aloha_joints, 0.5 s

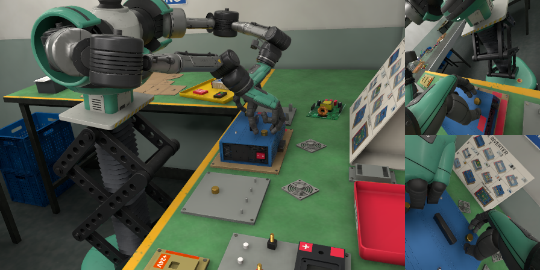R joints 101 38 -106 114 52 -57 67, 495 -28 90, 0 0 -100, 92 38 0, 32, tips 15 23 124, 24 70 125, 6 70 126, -10 40 66, -22 39 59. L joints 88 46 -87 96 119 -84 -87, 418 115 105, 1 1 -100, 70 72 1, 31, tips 15 -23 125, 23 -70 125, 6 -70 125, -10 -40 66, -22 -39 59. Torso joints 241. Base. Camera 670 -931 492, -34 85 -41, 94 34 -8
[1.528, 0.805, -1.513, 1.681, 2.081, -1.468, -1.516, 0.33, 0.015, -0.023, 0.125, 0.023, -0.070, 0.125, 0.006, -0.070, 0.125, -0.010, -0.040, 0.066, -0.022, -0.039, 0.059, 1.761, 0.671, -1.850, 1.981, 0.911, -0.998, 1.166, 0.33, 0.015, 0.023, 0.124, 0.024, 0.070, 0.125, 0.006, 0.070, 0.126, -0.010, 0.040, 0.066, -0.022, 0.039, 0.059, 0.241, 0.000, 0.000, 0.000]

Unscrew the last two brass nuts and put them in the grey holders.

[1.500, 0.723, -1.530, 1.613, 2.055, -1.542, -1.666, 0.33, 0.015, -0.023, 0.124, 0.023, -0.070, 0.125, 0.006, -0.070, 0.126, -0.010, -0.041, 0.066, -0.022, -0.039, 0.059, 1.706, 0.450, -1.798, 1.894, 0.867, -1.521, 1.852, 0.33, 0.015, 0.024, 0.124, 0.024, 0.070, 0.125, 0.006, 0.070, 0.126, -0.010, 0.040, 0.065, -0.021, 0.039, 0.059, 0.242, 0.000, 0.000, 0.000]
